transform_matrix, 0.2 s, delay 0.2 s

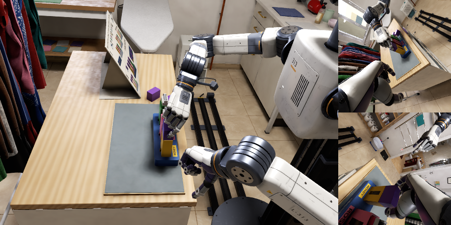R 523 12 162, 44 0 -90, 0 100 1, 44, tips 14 6 124, 14 87 125, 6 43 71, -10 40 62, -22 39 55. L 494 288 227, 35 5 -93, -14 99 0, 36, tips 15 -12 124, 15 -82 125, 7 -43 74, -10 -40 66, -21 -39 60. Base. Camera 637 719 796, -12 -77 -62, -99 8 9
right matrix: -0.899 0.004 0.438 0.523 0.006 1.000 0.004 0.012 -0.438 0.006 -0.899 0.162; gripper: 0.044; thumb: 0.014 0.006 0.124; index: 0.014 0.087 0.125; middle: 0.006 0.043 0.071; ring: -0.010 0.040 0.062; little: -0.022 0.039 0.055
left matrix: -0.924 -0.145 0.353 0.494 -0.136 0.989 0.048 0.288 -0.356 -0.003 -0.934 0.227; gripper: 0.036; thumb: 0.015 -0.012 0.124; index: 0.015 -0.082 0.125; middle: 0.007 -0.043 0.074; ring: -0.010 -0.040 0.066; little: -0.021 -0.039 0.060
base: 0.000 0.000 0.000

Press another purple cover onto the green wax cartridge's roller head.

right matrix: -0.899 0.004 0.438 0.516 0.006 1.000 0.004 0.013 -0.438 0.006 -0.899 0.185; thumb: 0.014 0.005 0.124; index: 0.015 0.087 0.125; middle: 0.006 0.044 0.074; ring: -0.010 0.040 0.065; little: -0.022 0.039 0.059
left middle: 0.007 -0.043 0.073; ring: -0.010 -0.040 0.065; little: -0.021 -0.039 0.059
